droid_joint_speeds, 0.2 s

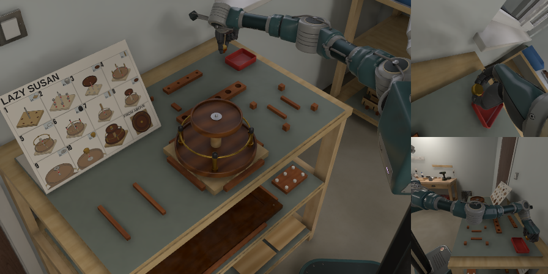R joints 73 61 -70 41 -137 83 -95, 517 -699 66, -1 0 -100, -23 -97 0, 27, tips 15 25 124, 24 67 126, 6 66 125, -9 40 61, -21 40 55. Torso joints 648. Base. Camera 507 803 1066, 4 -71 -70, -100 -5 0

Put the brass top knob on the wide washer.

[0.03, 0.51, 0.05, 1.22, 0.11, 0.30, -0.03, 0.88, 0.005, 0.010, -0.005, 0.000, -0.005, 0.000, 0.000, -0.005, 0.000, -0.005, 0.000, -0.012, -0.003, -0.001, -0.009, 0.000, 0.000, 0.000, 0.00]
